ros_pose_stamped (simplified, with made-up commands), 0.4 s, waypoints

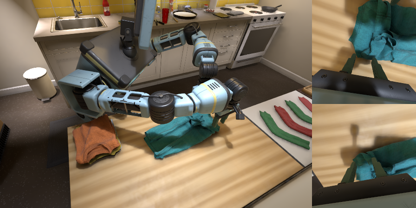R 651 -26 74, -1 0 -100, -63 -78 0, 46. L 538 66 72, 5 -5 -100, -63 -78 1, 46. Base. Camera 548 -615 648, -27 68 -68, 92 40 4
right_pose: {position: {x: 0.6515, y: -0.0264, z: 0.0738}, orientation: {x: 0.943, y: -0.332, z: -0.003, w: 0.000}}
right_gripper: {position: 0.0459}
left_pose: {position: {x: 0.5384, y: 0.0661, z: 0.0719}, orientation: {x: 0.943, y: -0.332, z: 0.029, w: 0.015}}
left_gripper: {position: 0.0463}
base: {forward: 0.0000, left: 0.0000, turn_left: 0.000}

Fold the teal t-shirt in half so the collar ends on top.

right_pose: {position: {x: 0.6515, y: -0.0273, z: 0.0251}, orientation: {x: 0.943, y: -0.332, z: -0.015, w: 0.021}}
left_pose: {position: {x: 0.5363, y: 0.0669, z: 0.0239}, orientation: {x: 0.942, y: -0.334, z: 0.021, w: 0.035}}
